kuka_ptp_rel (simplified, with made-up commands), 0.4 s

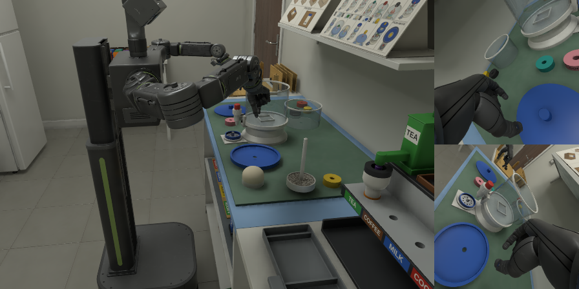R joints 117 72 -103 125 100 -57 -12, 448 -203 211, 18 -9 -98, 46 89 0, 11, tips 13 22 104, 13 55 104, 5 37 62, -8 34 55, -18 33 50. L joints 125 86 -125 107 101 -53 -15, 478 385 132, 0 0 -100, -85 53 0, 30, tips 13 -10 104, 13 -69 105, 5 -36 62, -9 -34 55, -18 -33 50. Torso joints 639. Base. Camera 173 -1239 603, 12 89 -43, 99 -13 -1

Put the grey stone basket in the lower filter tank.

R: PTP_REL {A1 -3.27, A2 0.04, A3 1.10, A4 -18.13, A5 5.87, A6 -3.87, A7 -7.70}
R: GRIP(16.8)
R: SET_thumb({thumb_x -0.2, thumb_y -1.5, thumb_z 0.8})
R: SET_index({index_x 0.0, index_y 2.9, index_z 0.5})
R: SET_ring({ring_x 0.0, ring_y 0.4, ring_z 1.1})
